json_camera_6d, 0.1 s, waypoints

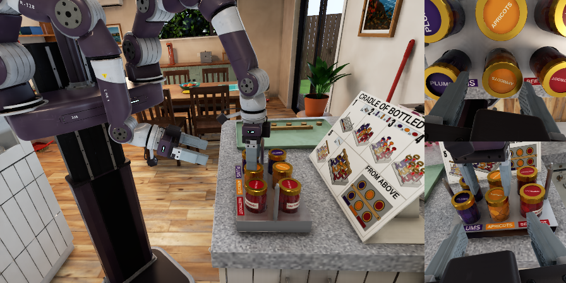R -26 29 651, 95 28 17, 3 42 -91, 80. L 122 52 676, 8 90 42, -28 43 -86, 68. Base. Camera 480, -6 -90 -43
{"right": {"position": [-0.026, 0.029, 0.651], "rotation": [0.323, -0.862, -0.392, 0.034, 0.424, -0.905], "gripper": 0.080}, "left": {"position": [0.122, 0.052, 0.676], "rotation": [0.956, 0.054, -0.289, -0.284, 0.427, -0.858], "gripper": 0.068}, "base": [0.000, 0.000, 0.000]}

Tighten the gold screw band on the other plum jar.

{"right": {"position": [-0.026, 0.028, 0.651], "rotation": [0.321, -0.860, -0.397, 0.031, 0.428, -0.903], "gripper": 0.080}, "left": {"position": [0.123, 0.024, 0.706], "rotation": [0.997, -0.068, -0.030, 0.002, 0.426, -0.905], "gripper": 0.068}, "base": [0.000, 0.000, 0.000]}
